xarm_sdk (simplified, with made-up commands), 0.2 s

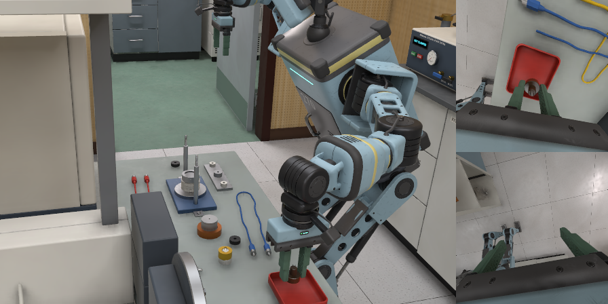R 305 -421 215, 0 0 -100, 0 -100 0, 110. L 482 688 48, 0 0 -100, 100 7 0, 28. Base. Camera 901 1500 716, -29 -86 -42, -95 30 4
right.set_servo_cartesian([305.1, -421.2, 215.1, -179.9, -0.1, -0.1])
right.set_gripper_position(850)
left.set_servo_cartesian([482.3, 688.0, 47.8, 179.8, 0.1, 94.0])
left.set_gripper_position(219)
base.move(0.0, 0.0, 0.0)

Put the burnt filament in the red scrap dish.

right.set_servo_cartesian([305.0, -421.1, 215.1, -179.9, -0.1, -0.1])
left.set_servo_cartesian([481.7, 690.8, 44.4, 179.9, 0.0, 93.8])
left.set_gripper_position(147)
base.move(-0.1, 0.1, 0.0)
